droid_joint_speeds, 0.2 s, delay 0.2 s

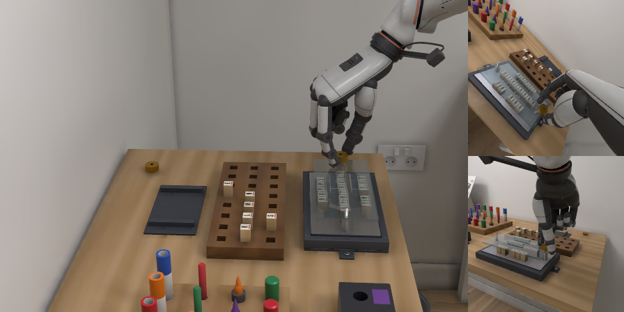R joints 80 8 107 23 71 -114, 276 -469 78, 1 -1 -100, 99 -11 1, 6, tips 2 47 177, 41 85 179, 9 63 102, -14 58 90, -31 57 81. Torso joints 365. Base. Camera 782 586 642, -25 -86 -44, -96 28 -2

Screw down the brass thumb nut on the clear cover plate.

[0.00, 0.00, 0.00, 0.00, 0.00, 0.00, 1.00, 0.021, 0.004, 0.005, -0.007, -0.005, 0.001, 0.000, 0.000, 0.000, 0.000, 0.000, 0.000, 0.000, 0.000, 0.000, 0.000, 0.000, 0.000, 0.00]
